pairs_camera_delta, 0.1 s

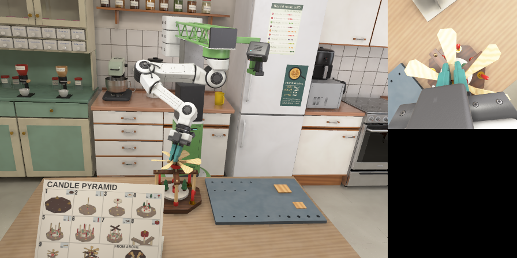R -90 133 1331, -29 95 -10, -90 -24 37, 11. Base. Camera 834, 6 -93 -36

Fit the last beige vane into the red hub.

position x=+0 y=+3 z=+2 grip=-11 | base forward=+0 left=+0 turn_left=+0.0
